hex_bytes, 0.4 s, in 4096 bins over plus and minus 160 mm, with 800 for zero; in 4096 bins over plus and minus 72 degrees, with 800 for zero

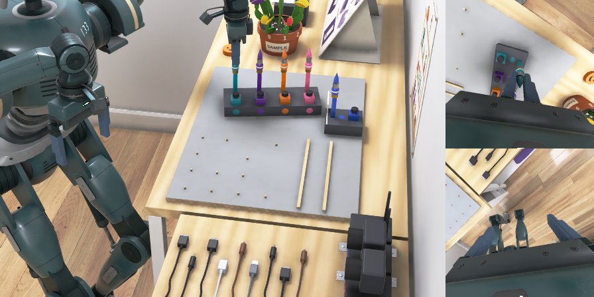R -288 878 1211, 0 100 0, -60 0 -80, 110. L 27 1013 1799, -1 100 0, -6 0 100, 16. Base. Camera 1967, 0 59 81, 100 1 0

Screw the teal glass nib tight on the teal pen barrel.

8008008008008008000008018008007FC7F983EE9E800800800
